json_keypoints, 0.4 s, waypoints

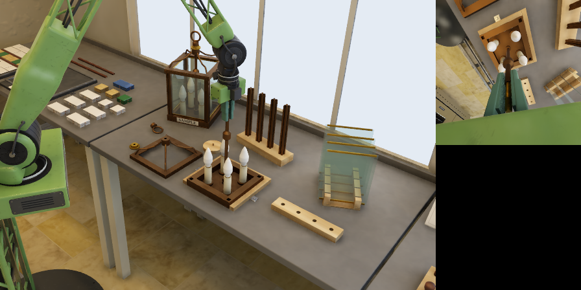R 708 -38 262, 1 0 -100, 91 42 0, 11. Base. Camera 258 -1290 1029, 27 80 -54, 95 -31 2
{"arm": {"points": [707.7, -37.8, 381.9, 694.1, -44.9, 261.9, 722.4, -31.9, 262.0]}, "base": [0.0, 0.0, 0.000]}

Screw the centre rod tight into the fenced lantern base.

{"arm": {"points": [707.2, -38.5, 382.3, 698.4, -36.3, 262.2, 718.1, -40.9, 262.4]}, "base": [-0.1, 0.2, 0.000]}
